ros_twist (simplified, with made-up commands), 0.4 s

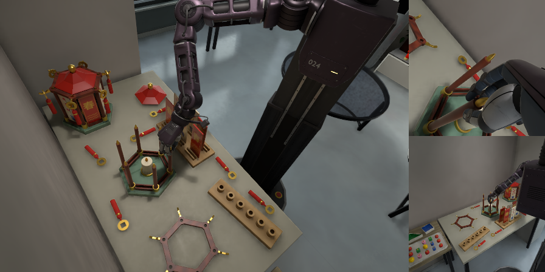R 464 -311 192, 1 0 -100, 99 -15 1, 9, tips 13 30 104, 21 51 105, 4 51 104, -8 36 47, -18 35 43. Base. Camera 853 -21 910, -57 -25 -78, -54 83 12

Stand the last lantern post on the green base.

twist: {linear: {x: 0.000, y: 0.001, z: -0.023}, angular: {x: 0.01, y: 0.01, z: 0.00}}
gripper: {position: 0.008}
thumb: {thumb_x: 0.000, thumb_y: 0.000, thumb_z: 0.000}
index: {index_x: 0.000, index_y: 0.000, index_z: 0.000}
middle: {middle_x: 0.000, middle_y: 0.000, middle_z: 0.000}
ring: {ring_x: 0.000, ring_y: 0.000, ring_z: 0.000}
little: {little_x: 0.000, little_y: 0.000, little_z: 0.000}
cmd_vel: {linear: {x: 0.000, y: 0.000}, angular: {z: 0.000}}
